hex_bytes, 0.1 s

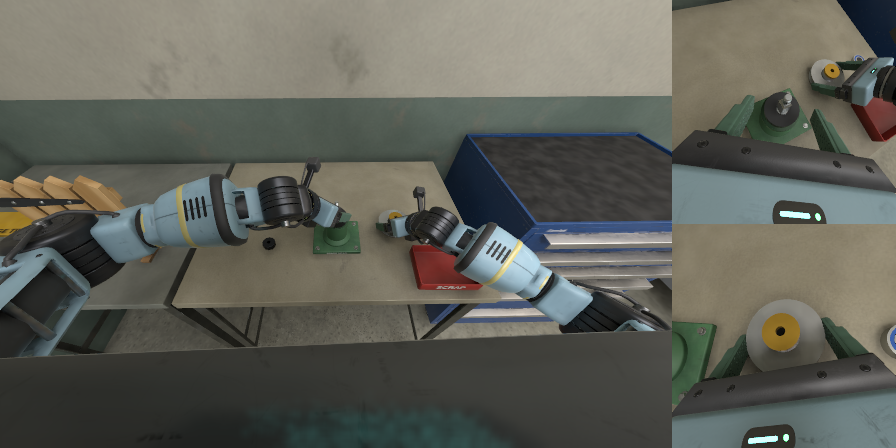R 186 541 462, -20 71 67, 96 0 29, 98. L -9 419 401, 42 70 58, 81 0 -59, 79. Base. Head -2 50. Camera 560, 0 77 64, 100 0 0

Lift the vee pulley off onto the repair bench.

8098028008008008000007D57FE86D80080080047B800800800800800
